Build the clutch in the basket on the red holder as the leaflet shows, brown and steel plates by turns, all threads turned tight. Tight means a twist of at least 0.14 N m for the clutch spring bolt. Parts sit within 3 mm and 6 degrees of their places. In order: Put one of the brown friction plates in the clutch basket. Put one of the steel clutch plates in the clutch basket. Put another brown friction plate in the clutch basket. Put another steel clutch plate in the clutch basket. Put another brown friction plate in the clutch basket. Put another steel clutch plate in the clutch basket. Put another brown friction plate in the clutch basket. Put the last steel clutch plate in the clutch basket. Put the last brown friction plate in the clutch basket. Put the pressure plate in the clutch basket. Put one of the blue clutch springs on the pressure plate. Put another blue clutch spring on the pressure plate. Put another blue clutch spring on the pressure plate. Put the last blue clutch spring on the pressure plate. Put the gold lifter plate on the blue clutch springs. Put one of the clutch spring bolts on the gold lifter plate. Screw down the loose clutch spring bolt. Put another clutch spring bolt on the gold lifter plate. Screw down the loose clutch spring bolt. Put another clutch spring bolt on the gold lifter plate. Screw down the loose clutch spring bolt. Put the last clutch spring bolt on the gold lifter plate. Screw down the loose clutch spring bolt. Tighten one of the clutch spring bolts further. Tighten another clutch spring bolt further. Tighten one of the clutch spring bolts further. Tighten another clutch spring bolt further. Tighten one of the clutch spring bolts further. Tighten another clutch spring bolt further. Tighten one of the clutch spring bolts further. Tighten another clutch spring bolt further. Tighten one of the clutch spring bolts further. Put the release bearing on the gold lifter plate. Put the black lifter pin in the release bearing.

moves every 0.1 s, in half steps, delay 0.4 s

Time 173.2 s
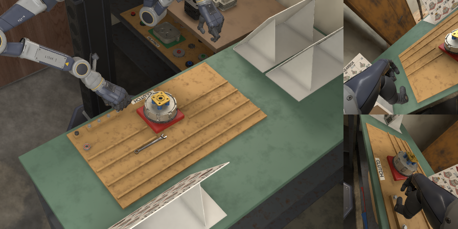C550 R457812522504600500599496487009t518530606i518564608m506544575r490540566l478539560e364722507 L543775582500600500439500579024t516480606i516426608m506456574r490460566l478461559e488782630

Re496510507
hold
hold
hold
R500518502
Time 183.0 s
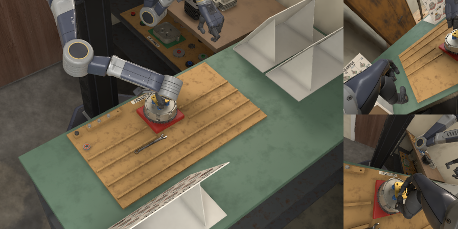C550 R497798516499600504487496599002t518534606i519556608m506545565r490543558l478541553e432729500 L543775582500600499439500579024t516480606i516426608m506456574r490460566l478461559e488782630

R500502502
R498504501
hold
hold
Rt500502500i500498499
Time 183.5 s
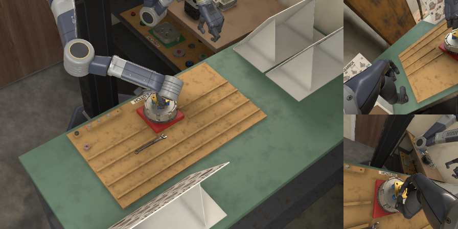C550 R498798516499600504487496599002t518534606i519556608m506545565r490543558l478541553e433729500 L543775582500600500439500579024t516480606i516426608m506456574r490460566l478461559e488782630

Rt500501500i500499500
Rt500498500i500502500
Rt500496501i500503500
Rt500495500i500504500
R497500503t500498500
R497500503i499504500
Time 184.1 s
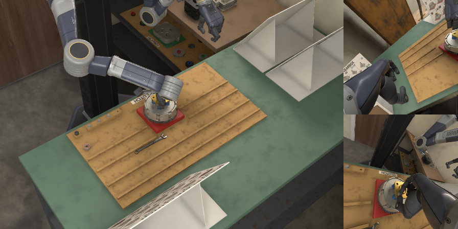C550 R498798516499600504487496599001t518534606i519557608m506545565r490543558l478541553e433730500 L543775582500600499439500579024t516480606i516426608m506456574r490460566l478461559e488782630

Ri499503501
hold
Ri500502501
R500498502500498500500
R500498502500494500500
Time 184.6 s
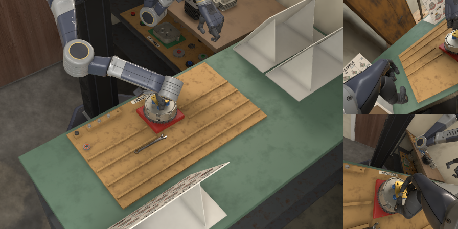C550 R497799516499600504487496599007t518530606i519560607m506545565r490543558l478541553e433730500 L543775582500600500439500579024t516480606i516426608m506456574r490460566l478461559e488782630

R498498501500494500500i500501501
R498498501
hold
hold
Rt500505500i500495500m500499509r500498509l501498507e504492499
R498498501
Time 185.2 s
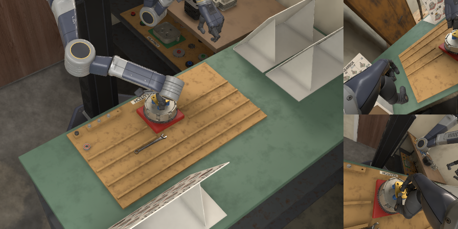C550 R497798516499600504484496599008t518531606i518563608m506545565r490543558l478541553e434730501 L543775582500600500439500579024t516480606i516426608m506456574r490460566l478461559e488782630

R500498502499502498500i500494500
Rt500498500i501494500
R498498501500506500500i501494499
R498498500500516500500t500501498i500498498r500500499
R499500498500538500500t500504498i500497497m500500498r500500498l500500498
R499500496500558500500t500504498m500500497r500500497
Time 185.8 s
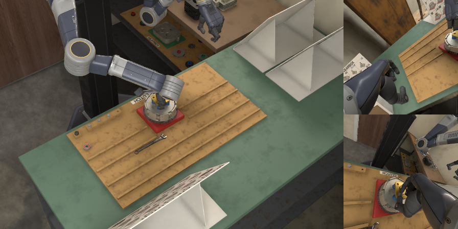C550 R497798516499600503485497599002t518534607i518558608m506543574r490541566l479539559e434728500 L543775582500600500439500579024t516480606i516426608m506456574r490460566l478461559e488782630

R497500495500568500500t500505498i501495497m500500497r500500497l501500497e425510486
R497500497500570500500i501493497m500500497r500500497
R497498497500570500500m500500497r500500497l501500498
R497500497500570498500t501505498i502492496m500500497r500500497l500500498e427504497
R497500497500570498500i502491495m500500497r500500497l500500498
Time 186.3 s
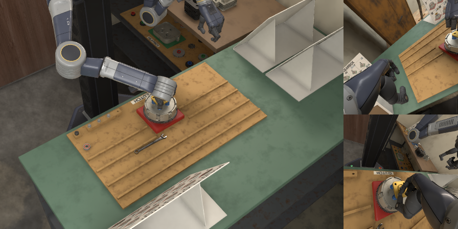C550 R498798516500600503512497599001t518534606i519556608m507544572r490541564l479539558e425731498 L543775582500600499439500579024t516480606i516426608m506456574r490460566l478461559e488782630

R497500497500570500500t501506498m500500497l500501498
R494502499500570500500t501507497i501490494m500500497r500501498l500501498e454474495
R494502499498568500500m500500497r499501498
R494500499500562500500i502491494m500501498l500501498e483462492
R494500501500556500500e488484497
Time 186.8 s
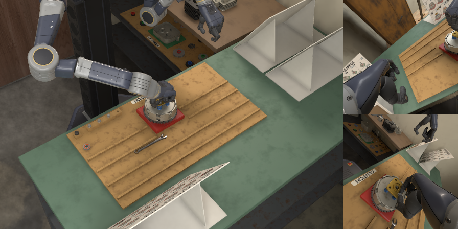C550 R498798515503600502571496571000t518535605i519556609m507544568r490540560l479539554e405732496 L543775582500600499439500579024t516480606i516426608m506456574r490460566l478461559e488782631

R494502501500554500500t500506497m500501499r500501498l500501499
R493502502500556500500
R495502503500560500500
R495500503500566500500
R495500503500570500500
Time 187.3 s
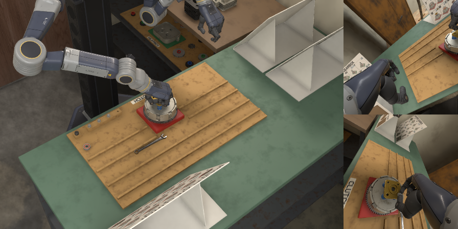C550 R497798515503600500598497518000t518536605i519556609m507545564r490541557l479541552e397724495 L543775582500600500439500579024t516480606i516426608m506456574r490460566l478461559e488782630

R495500503500570500500e528572536
R495500503498570501500
R495500503498570501500
R497500503500570500500e563544529
R497500503500570500500
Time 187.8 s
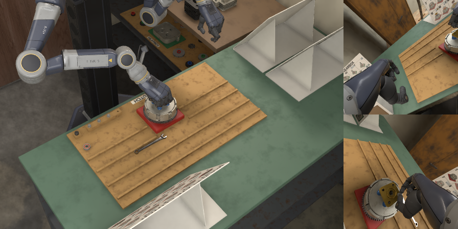C550 R497798515503600499594496466000t518536605i519556608m507545563r490542556l478541551e395743502 L543775582500600500439500579024t516480606i516426608m506456574r490460566l478461559e488782630

R497500503500570502500
R497500503500570502500e575522530
R497500503500570502500
R497500503500570502500
R499502506500566500500e569492514
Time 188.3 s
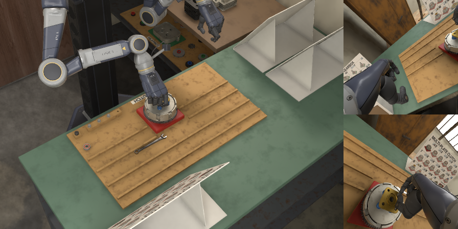C550 R496798515502600497547496412000t518535605i519556608m507545563r490542556l478541551e409756510 L543775582500600500439500579024t516480606i516426608m506456574r490460566l478461559e488782630

R501502506500554500500e565440468
R499500504500544502500e562412449
R499500504500540502500e554420464
R499500504500548500500e552430480
R499500504502558500500e553434492
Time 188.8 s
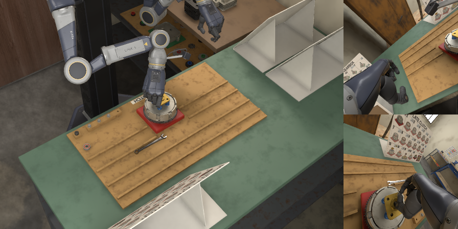C550 R496798515500600497483497401000t518535605i519556608m507545563r490542556l478541551e428760518 L543775582500600500439500579024t516480606i516426608m506456574r490460566l478461559e488782630

R500500502502566500500e551444502
R500500502502568500500t500506498i502490494r500501500l500501500e544456506
R500500502500550500500e527474507
R498500501500522500500
hold
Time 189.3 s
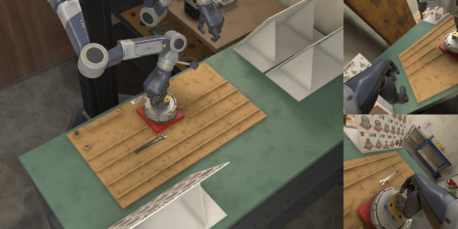C550 R496798516498600496445496416000t518535605i519556608m507545563r490542556l478541551e443739510 L543775582500600500439500579024t516480606i516426608m506456574r490460566l478461559e488782630

R498500500
Rt501506498
Rt500503499i500495497
R500500500t500499500i500501500
R500500500500492500500t500498500i500502500
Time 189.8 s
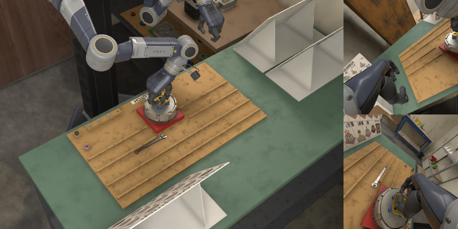C550 R496798516497600498416496446000t518535605i519556608m507545563r490543556l478542551e449733511 L543775582500600500439500579024t516480606i516426608m506456574r490460566l478461559e488782631

R500500502500484500500t500496501i500503500
R498500501500462500500t500496500i500504500
R498498500500436500500t500497500i499507500m500499503r500499502l500499502e483476477
R498498500500420500500t500499500m500500506r500497504l500499503
R496498499500416500500i499502500m500500506r500498506l501498505e467466467
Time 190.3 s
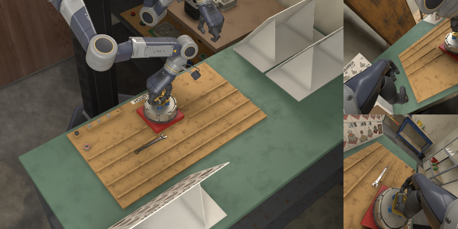C550 R496798516497600498418496443003t518534605i519557608m507545563r490543556l478542551e449733511 L543775582500600500439500579024t516480606i516426608m506456574r490460566l478461559e488782631

R496500499500416500500t500500501m500500506r500499503l501499503
R498500500500416500500m500499505r500500502l501498503e457460467
R498498500500418500500r500500502l501499503
R498498500500418500500e444454468
R498498500500416498500m500500501r500500502l500500502
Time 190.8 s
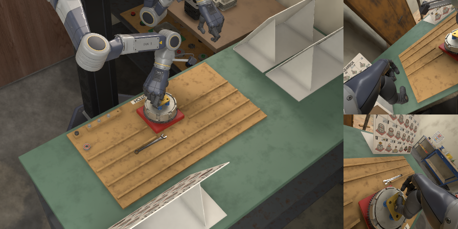C550 R496798516498600497463496407010t517530606i518564608m507545568r490540560l478541554e444727505 L543775582500600499439500579024t516480606i516426608m506456574r490460566l478461559e488782630

R498498500500416498500r500500502e438448477
R500498500500416500500r500500502l500500501
R500498500500416500500e440444486
R500500500502418499500
R502498499502418499500e471434499
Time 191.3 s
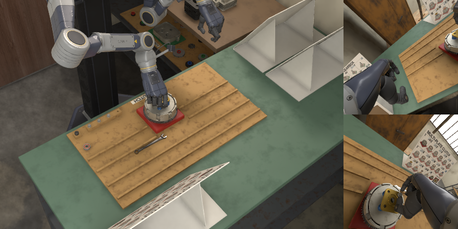C550 R496798515501600497549496413009t517530607i518564608m507544573r490540564l479539559e429716496 L543775582500600499439500579024t516480606i516426608m506456574r490460566l478461559e488782630

R502498499500416498500
R504498499500416498500
R504496499502416499500
R504496499502416500500
R506496501500418498500e550488516
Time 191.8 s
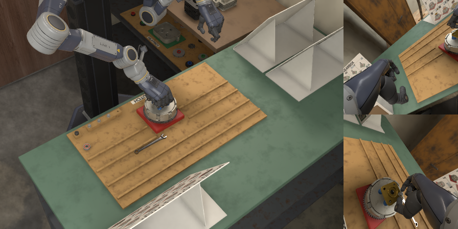C550 R496798515503600499597497476009t517530607i518564608m507544574r490540566l479539560e417700493 L543775582500600500439500579024t516480606i516426608m506456574r490460566l478461559e488782631

R505496503500418498500e530522503
R501498502502416500500e521540497
R500498502501416502500e520560493
R499500504500416502500e518570494
R499500504500416500500e527576500
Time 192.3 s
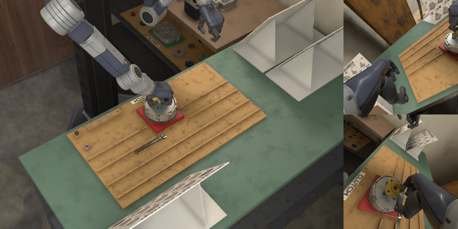C550 R497798515504600501584496553009t517530607i518564608m507544574r490540566l479539560e428686498 L543775582500600500439500579024t516480606i516426608m506456574r490460566l478461559e488782631

R499500504500416500500e539572509
R499500506500416502500
R499498506500438502500
R499498506500474500500
hold
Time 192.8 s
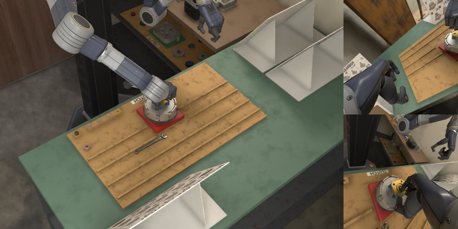C550 R497798516501600503519496598009t517530607i518564608m507544574r490540566l479539560e433702497 L543775582500600500439500579024t516480606i516426608m506456574r490460566l478461559e488782631

R498498501500500500500
hold
Rt500501500i500498500
Rt500505500i501494500
R500500502
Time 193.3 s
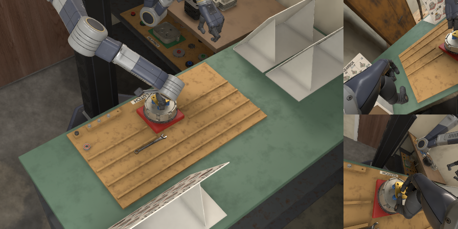C550 R497798516500600504484496599009t517530607i518564608m507544574r490540566l479539560e442708501 L543775582500600499439500579024t516480606i516426608m506456574r490460566l478461559e488782630

R500500502500502500500i501494500
Rt500502500i501494500
R498498501500504500500t500497500i501494500
R498500501500510500500t500500499i500498498
R498500500500528500500t501504497i501496496m500500498r500500498l500500498
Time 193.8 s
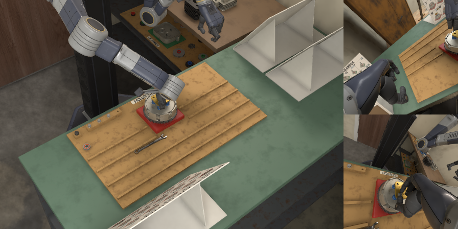C550 R497798516499600504484496599002t517534607i518558608m507544574r490540566l479539560e443708501 L543775582500600500439500579024t516480606i516426608m506456574r490460566l478461559e488782630

R499500498500552500500t501508496i501494495m500500497r500500497l501500497
R499498498500566500500m500500497r500500497
R497498497500568500500t501508496i501491495m500500497r500500497l501501497
R497498497500570498500m500500497r500500497
R496498499499570498500m500500497r500500497l500500498
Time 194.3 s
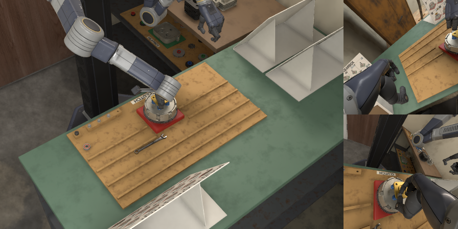C550 R497798516499600504495496600001t517534606i519555608m507544573r490540565l479539559e440708499 L543775582500600499439500579024t516480606i516426608m506456574r490460566l478461559e488782630

R496498499498570500500m500500497r500500497l500500498
R496498499500570500500
R496498499500568500500t501508497m500500497r500501497l500501498
R496498499500568500500
R496500501500570500500
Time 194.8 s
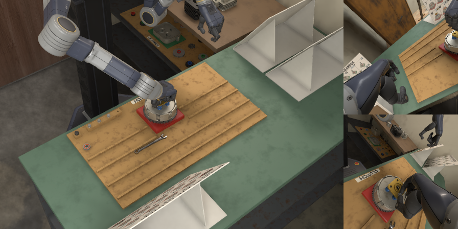C550 R498798516502600502561497579000t518535606i519556608m507544568r490540560l479540554e423702494 L543775582500600500439500579024t516480606i516426608m506456574r490460566l478461559e488782630

R498500501500570500500i502490494m500501498r499501499l500501499
R497500503500570500500
R497500503500568500500
R497498503500568500500r500502499e554480523
R497498503500570500500e540500514
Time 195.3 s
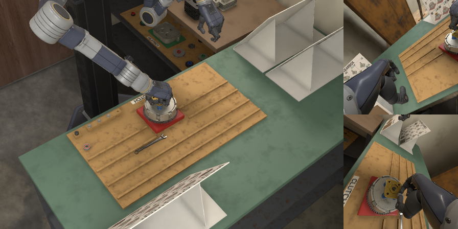C550 R497798515503600501597497524000t518535606i518556609m507544564r490541557l479541552e420691495 L543775582500600500439500579024t516480606i516426608m506456574r490460566l478461559e488782630

R497500503500568500500e526524502
R497500503500568500500e511546490
R497500503500568502500e507562487
R497500505500568502500
R497502505500568502500
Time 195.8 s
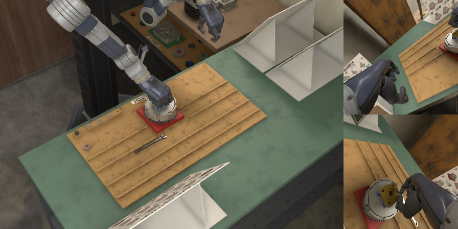C550 R497798515504600499594496465000t517535606i519555609m507545563r490543556l478542551e432684500 L543775582500600500439500579024t516480606i516426608m506456574r490460566l478461559e488782630

R497502505500570500500e546540515
R499502506500570500500
R499502506500568500500e543532519
R499502506500568500500 Le500498498
R499502506500568500500
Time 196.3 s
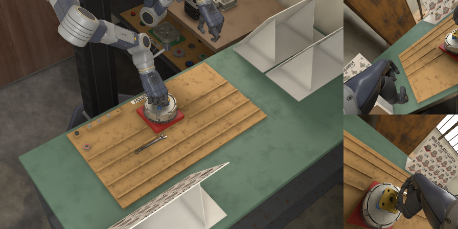C550 R496798515502600497553496415000t518535606i519555609m507545563r490543556l478542551e437697499 L543775582500600500439500579024t516480606i516426608m506456574r490460566l478461559e488782630

R501502504502568500500e530538520
R501502504502568500500
R501502504500568498500
R501502504500570498500e524532520
R501502504500570500500
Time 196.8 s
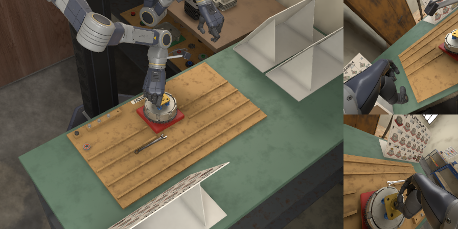C550 R496798515500600496489496401000t518535606i519555609m507545563r490543556l478542551e448707504 L543775582500600500439500579024t516480606i516426608m506456574r490460566l478461559e488782630

R501502502500568500500
R500502502500550498500
R500502502500522498500
Re507496504
hold
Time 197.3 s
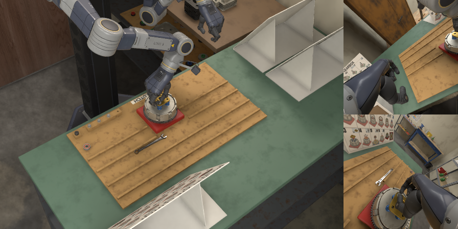C550 R496798516497600497430496429000t518535606i519555609m507545563r490543556l478542551e454715509 L543775582500600500439500579024t516480606i516426608m506456574r490460566l478461559e488782631

hold
Rt500507497
R500500500t500503499i501495497
R500500500500496498500t500499500i500501500
R500502500500488498500t500498500i500502500
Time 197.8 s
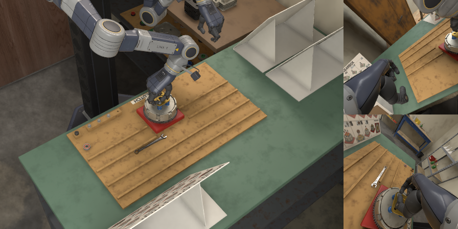C550 R496798516497600498415496447000t518535606i519555609m507545563r490543556l478542551e455717510 L543775582500600500439500579024t516480606i516426608m506456574r490460566l478461559e488782630

R500502500500476500500t500497500i500503500
R500500500500450500500t500495501i499504500
R500498500500426500500t500495500i499508499m500499503r500498502l500499502e489472487
R498498500498418500500t500498500i499506499m500499506r500499504l501497503
R496498499498416500500i500503499r500498507l500498505e476464480
R496498499500416500500m499500506
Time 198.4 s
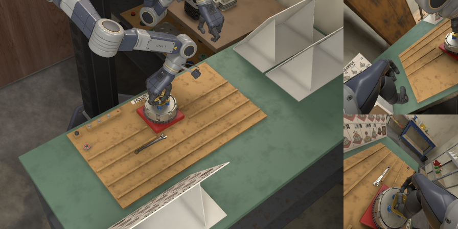C550 R496798516497600498424497435004t518533606i518558609m507545563r490543556l478542551e455717510 L543775582500600500439500579024t516480606i516426608m506456574r490460566l478461559e488782630

R499498498500416500500i500499500m499500506r500500504l500500502e461458474
R499498498500418498500r500500502l501500502e460458478
R498500500502418499500m500500502r500500502e445470472
R498500500500416500500m500500501l501500502e428484466
R498498500500416500500r500500501l500500502e412496464
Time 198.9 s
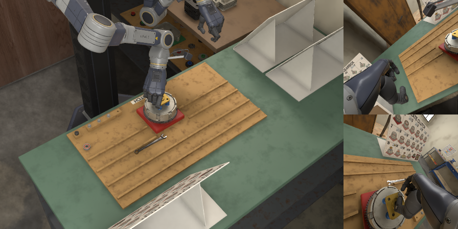C550 R496798516499600496493496400009t518530606i518564608m506544571r490541563l478539556e449708504 L543775582500600499439500579024t516480606i516426608m506456574r490460566l478461559e488782630

R500498500500416498500r500499501e403508468
R500498498500418498500
R500498498500418498500
R502498499500416498500
R502498500502416499500
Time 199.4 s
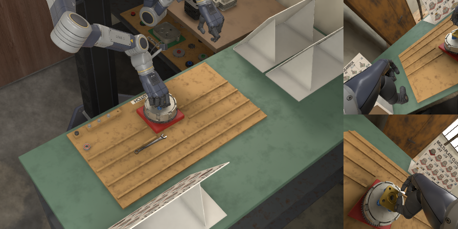C550 R496798515501600497562497421009t518530606i518564608m506543574r490541565l479539559e432701496 L543775582500600499439500579024t516480606i516426608m506456574r490460566l478461559e488782630

R504498499502418499500
R505498497500418498500
R504496499500416498500e538482513
R504496501502416500500e524514502
R501498502502416500500e512542493
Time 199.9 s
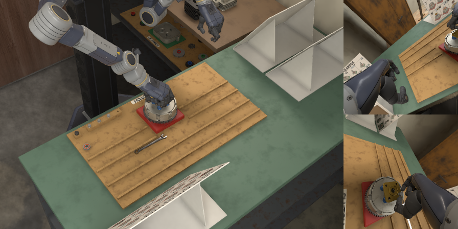C550 R496798515503600499599497490009t518530606i518564608m506543574r490540566l478539560e419692494 L543775582500600500439500579024t516480606i516426608m506456574r490460566l478461559e488782630

R500500502500416500500e511560490
R499500504500416500500e514572493
R499498504500418502500e525574500
R500500502500418502500
R499500504500416502500
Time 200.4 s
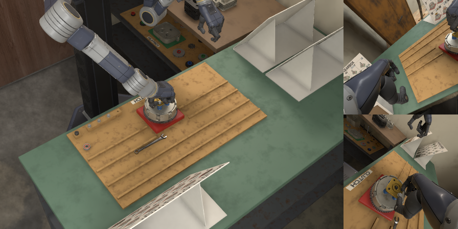C550 R498798515503600502570496572009t518530606i518564608m506543574r490540566l478539560e426691496 L543775582500600500439500579024t516480606i516426608m506456574r490460566l478461559e488782630

R500498508500422500500
R500498508502452500500
hold
R497498503500498500500
R498498501
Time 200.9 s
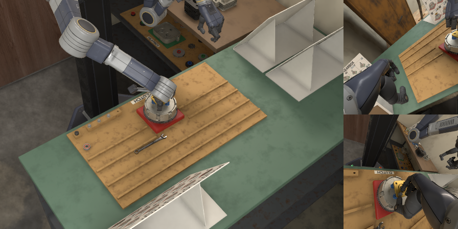C550 R497798515500600503505497600009t518530606i518564608m506543574r490540566l478539560e437707498 L543775582500600500439500579024t516480606i516426608m506456574r490460566l478461559e488782630

Rt500504500i501496500
Rt500505500i501495500
Ri501495500e496508499
Ri500495500e495516497
R498500501500502500500i500495500 Le500500498
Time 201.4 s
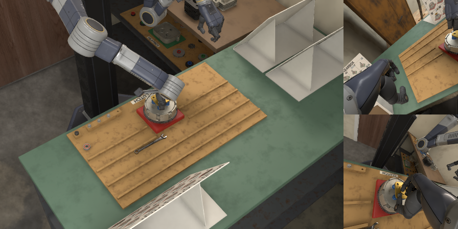C550 R497798516500600504484496599009t518530606i518564608m506543574r490540566l478539560e442709501 L543775582500600500439500579024t516480606i516426608m506456574r490460566l478461559e488782630

R498500501500508500500t499497500i500495500
R498498501498516500500t500498500i500499499
R498500500498538500500t500502498i501497497m500500499r500500499l501500499
R499500496500558500500t501507497i501494496m500500497r500500497l501500497
R499498498500566500500t501508497i502493496
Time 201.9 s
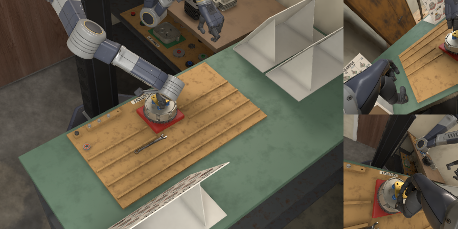C550 R498798516500600504485496599000t518535606i518557609m506543574r490540566l478539560e441710500 L543774582500600500439500579024t516480606i516426608m506456574r490460566l478461559e488783630

R497498497500570500500m500500497r500500497l501500497
R497498497500570498500t501507497i502491495m500500497r500500497l501500497
R496500499500570498500t501507497m500500497r500500497
R496500499500570500500m500500497r500500497l500500498
R496500501500570500500m500500497r500501497l500500498
